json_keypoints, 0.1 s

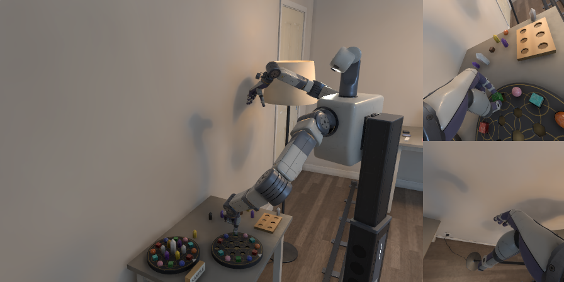R 605 -54 572, 0 0 -100, 100 0 0, 96, tips 15 -12 123, 21 106 124, 4 106 125, -13 107 122, -28 104 102. L 339 384 53, 0 0 -100, -75 66 0, 7, tips 16 -31 124, 16 -60 125, 6 -45 63, -10 -43 56, -22 -42 51. Camera -529 1269 886, 72 -62 -30, -66 -75 -2
{"right": {"points": [605.4, -54.1, 692.0, 547.4, -54.1, 572.0, 663.4, -54.1, 572.0], "thumb": [15.0, -12.0, 123.1], "index": [21.1, 105.6, 124.2], "middle": [4.0, 106.3, 125.3], "ring": [-12.5, 106.7, 121.6], "little": [-28.1, 104.4, 102.2]}, "left": {"points": [339.7, 383.9, 173.1, 329.1, 393.3, 53.2, 349.5, 375.3, 53.0], "thumb": [15.5, -30.5, 123.7], "index": [15.6, -60.4, 125.3], "middle": [6.5, -45.0, 62.9], "ring": [-9.9, -43.0, 56.1], "little": [-21.8, -42.0, 50.7]}}

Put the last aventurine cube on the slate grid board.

{"right": {"points": [605.4, -53.9, 692.1, 547.4, -53.8, 572.1, 663.4, -53.9, 572.1]}, "left": {"points": [339.6, 383.2, 172.6, 331.6, 390.1, 52.6, 346.6, 376.9, 52.5], "thumb": [16.5, -40.6, 120.7], "index": [17.2, -48.9, 121.3], "middle": [6.4, -45.1, 62.9], "ring": [-10.0, -42.6, 55.8], "little": [-21.2, -41.6, 51.0]}}
